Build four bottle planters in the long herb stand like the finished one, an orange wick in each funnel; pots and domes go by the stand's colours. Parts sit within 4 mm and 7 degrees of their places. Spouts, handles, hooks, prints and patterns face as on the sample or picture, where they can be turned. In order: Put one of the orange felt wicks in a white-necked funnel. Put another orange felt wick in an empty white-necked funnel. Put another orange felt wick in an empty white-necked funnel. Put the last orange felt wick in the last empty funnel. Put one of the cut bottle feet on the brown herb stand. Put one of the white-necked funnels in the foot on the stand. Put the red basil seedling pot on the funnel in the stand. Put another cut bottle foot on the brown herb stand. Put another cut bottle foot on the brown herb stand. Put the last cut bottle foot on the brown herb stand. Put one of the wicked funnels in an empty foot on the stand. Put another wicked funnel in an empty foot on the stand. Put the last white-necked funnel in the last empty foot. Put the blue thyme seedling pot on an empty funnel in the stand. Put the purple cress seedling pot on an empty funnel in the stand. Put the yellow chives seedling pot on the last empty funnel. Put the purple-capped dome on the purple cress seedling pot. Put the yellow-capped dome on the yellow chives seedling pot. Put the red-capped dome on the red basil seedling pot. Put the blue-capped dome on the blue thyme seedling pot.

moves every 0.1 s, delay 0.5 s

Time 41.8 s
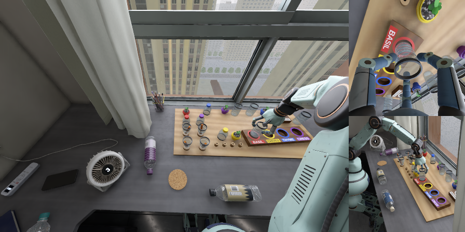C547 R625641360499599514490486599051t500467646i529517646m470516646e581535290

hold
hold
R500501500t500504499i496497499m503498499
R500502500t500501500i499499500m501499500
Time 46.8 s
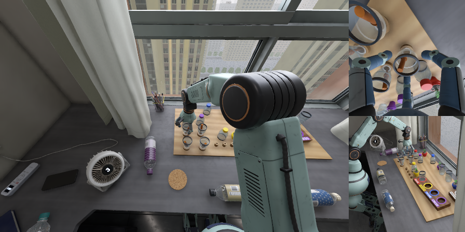C547 R514649364500600500470500595071t500456647i538521646m463522646e535536297

R500496500
R500489500t500504499i496498499
R500482500
R500478500
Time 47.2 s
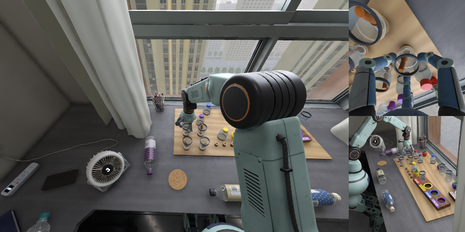C547 R514649364500600500470500595053t500466647i530517646m470518646e535535297

R501472500
R501463500
R505457499
R513452499
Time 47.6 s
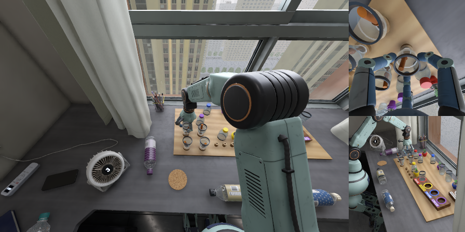C547 R514647364500600500470500595052t500466647i530517646m471517646e535535296

R525457498
R537466498
R546478498
R552488497
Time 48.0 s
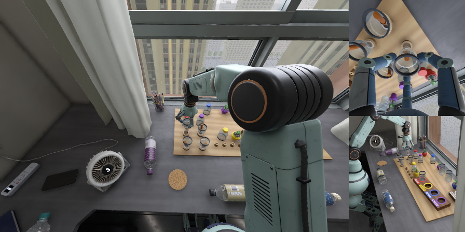C547 R514635364500600500469500595052t500466646i529517646m471517646e537530291

R554495497t500503499m504496499
R555496497
R554497497
R554497497
